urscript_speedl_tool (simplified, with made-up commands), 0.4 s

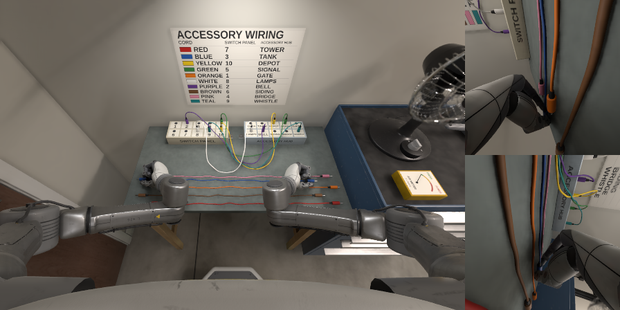R 301 692 372, 87 50 1, -2 0 100, 5, tips 16 35 134, 17 66 135, 7 47 80, -11 43 71. L -346 692 379, -86 50 0, 0 0 -100, 4, tips 16 -36 134, 17 -66 136, 7 -47 80, -11 -44 71. Base. Head 0 54. Camera 703, 0 81 58, 100 0 0

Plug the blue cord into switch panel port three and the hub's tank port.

right: speedl(in_tool([0.000, 0.001, 0.000, 0.00, 0.00, 0.00]), a=5)
right: rq_move(255)
right: set_thumb([0.003, 0.011, 0.000])
right: set_index([0.002, -0.008, 0.000])
right: set_middle([0.000, 0.000, 0.000])
right: set_ring([0.000, 0.000, 0.000])
left: speedl(in_tool([0.001, 0.000, 0.001, 0.00, -0.01, 0.00]), a=5)
left: rq_move(254)
left: set_thumb([0.004, -0.010, 0.001])
left: set_index([0.003, 0.015, 0.002])
left: set_middle([0.000, 0.000, 0.000])
left: set_ring([0.000, 0.000, 0.000])
set_base([0.000, 0.000, 0.000])
set_head([0.00, 0.00])
